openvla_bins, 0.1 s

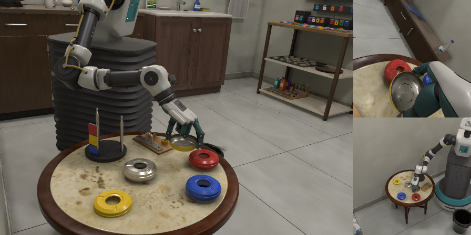R 22 73 984, -5 92 38, 92 19 -34, 91, tips 15 -7 124, 23 99 126, 6 99 126, -10 43 56, -22 42 50. Base. Camera 1030, 6 -92 -38

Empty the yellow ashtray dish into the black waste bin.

124 136 110 127 133 131 202 128 128 128 128 128 128 128 128 128 128 128 128 128 128 128 128 128 128
